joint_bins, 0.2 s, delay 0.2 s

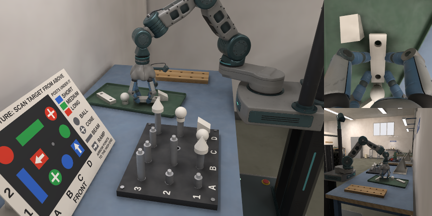R joints 25 -51 30 98 0 52 -26, 579 111 36, 0 0 -100, 61 79 0, 45, tips 0 -33 157, 32 0 157, 0 32 157, -33 0 157. Torso joints 577. Base. Camera 296 1174 571, 16 -87 -47, -98 -18 0

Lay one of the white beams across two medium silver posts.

115 126 119 116 128 149 122 49 128 128 128 128 128 128 128 128 128 128 128 128 128 128 128 128
